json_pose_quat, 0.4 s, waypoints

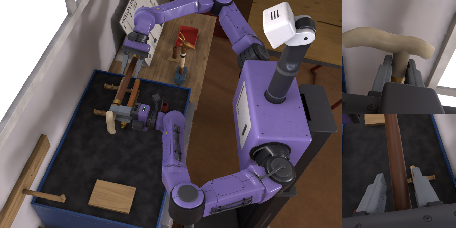R 539 -200 230, 24 68 -69, 97 -20 14, 44. L 577 -8 232, 98 -20 -2, 1 -1 100, 25. Base. Camera 428 750 1237, -4 -60 -80, -100 -1 6
{"right": {"position": [0.539, -0.200, 0.230], "rotation": [0.196, -0.696, -0.602, -0.340], "gripper": 0.044}, "left": {"position": [0.577, -0.008, 0.232], "rotation": [0.542, 0.553, 0.450, 0.446], "gripper": 0.025}, "base": [0.000, 0.000, 0.000]}

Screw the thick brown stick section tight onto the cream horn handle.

{"right": {"position": [0.530, -0.248, 0.228], "rotation": [0.262, -0.528, -0.608, -0.531]}, "left": {"position": [0.577, -0.007, 0.232], "rotation": [0.543, 0.552, 0.448, 0.447], "gripper": 0.015}, "base": [0.000, 0.000, 0.001]}
